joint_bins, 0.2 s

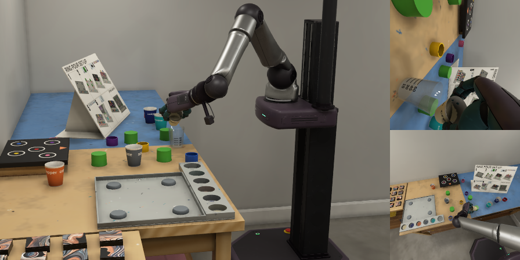R joints -41 47 10 80 110 -82 -120, 534 237 944, -1 -82 -57, 100 -1 -1, 41, tips 16 18 125, 23 74 125, 6 74 126, -10 42 57, -22 41 52. Torso joints 630. Base. Camera 816 2135 1399, -18 -95 -25, -98 18 1

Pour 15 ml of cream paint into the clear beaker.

121 140 123 118 121 113 117 69 128 128 128 128 128 128 128 128 128 128 128 128 128 128 128 128 128 128 128
